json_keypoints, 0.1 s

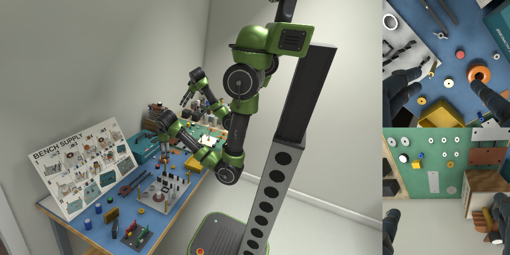R 535 -265 1063, 37 -3 -93, -6 100 -6, 126, tips 0 -75 146, 12 74 147, -12 74 147. L 432 169 921, -1 -1 -100, 72 -70 0, 68, tips 0 43 146, 12 -42 147, -12 -42 146. Base. Camera -70 938 1556, 37 -81 -46, -88 -46 9
{"right": {"points": [489.6, -261.4, 1174.2, 539.1, -338.1, 1067.3, 530.0, -192.5, 1058.6], "thumb": [0.0, -74.9, 145.6], "index": [11.5, 73.7, 146.7], "middle": [-11.5, 73.7, 146.7]}, "left": {"points": [433.4, 170.2, 1041.3, 463.3, 138.2, 921.2, 400.0, 199.7, 921.5], "thumb": [0.0, 43.3, 145.5], "index": [11.5, -42.2, 146.7], "middle": [-11.5, -42.0, 146.5]}, "base": [0.0, 0.0, 0.000]}

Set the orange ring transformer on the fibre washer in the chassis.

{"right": {"points": [489.6, -261.6, 1174.1, 539.1, -338.1, 1067.2, 529.9, -192.5, 1058.6], "index": [11.5, 73.6, 146.8], "middle": [-11.5, 73.6, 146.8]}, "left": {"points": [463.3, 113.8, 1034.4, 495.4, 81.0, 914.6, 430.3, 144.3, 914.3], "thumb": [0.0, 45.3, 145.4], "index": [11.5, -44.1, 146.7], "middle": [-11.5, -43.9, 146.5]}, "base": [0.0, -0.2, 0.000]}
